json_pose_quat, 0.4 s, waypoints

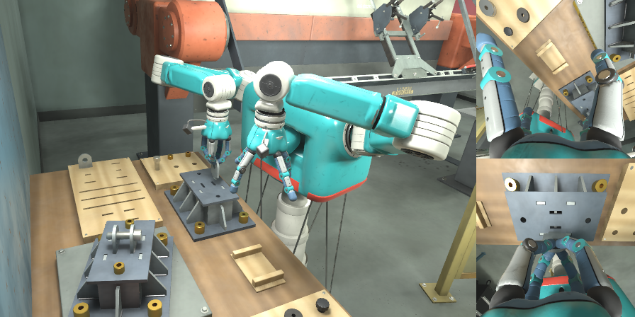R 349 -16 145, 0 0 -100, -81 -59 0, 5, tips 0 -9 122, 9 0 122, 0 10 122, -9 0 121. L 428 277 240, 1 -1 -100, 100 -4 1, 126, tips 0 71 123, 95 0 110, 0 -72 123, -90 0 114. Base. Camera 903 790 616, -56 -71 -43, -80 59 7
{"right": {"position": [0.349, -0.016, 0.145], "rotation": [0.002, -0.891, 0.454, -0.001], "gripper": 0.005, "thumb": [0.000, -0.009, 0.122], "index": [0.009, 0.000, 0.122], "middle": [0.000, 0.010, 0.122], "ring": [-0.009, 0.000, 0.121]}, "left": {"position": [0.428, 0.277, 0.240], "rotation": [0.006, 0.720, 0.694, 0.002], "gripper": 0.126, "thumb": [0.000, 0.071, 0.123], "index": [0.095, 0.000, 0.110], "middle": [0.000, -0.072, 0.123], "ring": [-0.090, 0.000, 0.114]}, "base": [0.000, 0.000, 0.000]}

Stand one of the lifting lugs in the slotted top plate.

{"right": {"position": [0.348, -0.016, 0.138], "rotation": [0.003, -0.890, 0.455, -0.001], "gripper": 0.000, "thumb": [0.000, 0.011, 0.107], "index": [-0.020, 0.000, 0.097], "middle": [0.000, -0.020, 0.098], "ring": [0.019, 0.000, 0.099]}, "left": {"thumb": [0.000, 0.072, 0.123], "index": [0.097, 0.000, 0.108], "middle": [0.000, -0.072, 0.124], "ring": [-0.093, 0.000, 0.110]}}
